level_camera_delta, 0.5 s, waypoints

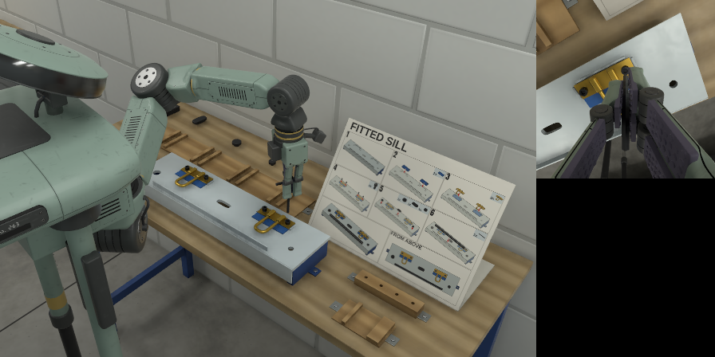R 56 806 1077, 5 100 1, 38 0 -93, 5. Base. Camera 976, 0 59 81, 100 -1 0

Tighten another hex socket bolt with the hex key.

R497494502500375501495 B500500500
